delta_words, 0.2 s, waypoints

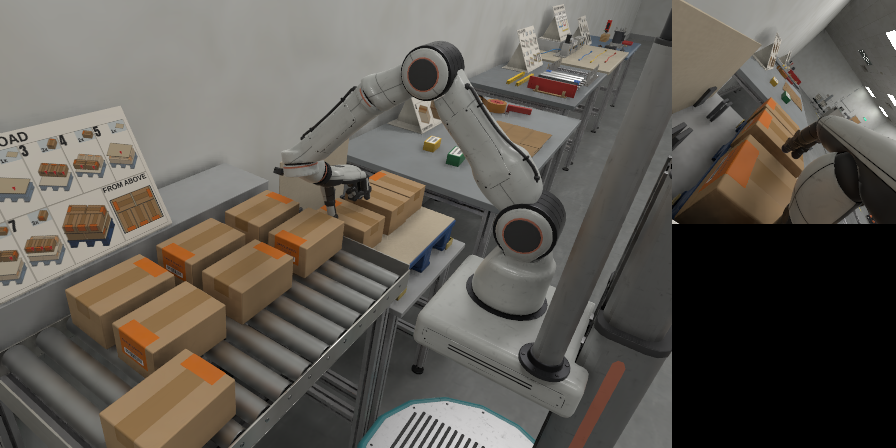R 100 706 1283, 35 93 11, 54 -30 79, 134, tips 21 -10 177, 33 144 178, 9 146 178, -14 57 89, -30 56 79. Base. Camera 816, 5 51 86, 100 -9 0

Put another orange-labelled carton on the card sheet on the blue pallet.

R right 5 up 8 away 6 tipaway 5 tipright 4 open 2t500498500i500501500m500500500r500500504l501498503 B500500500
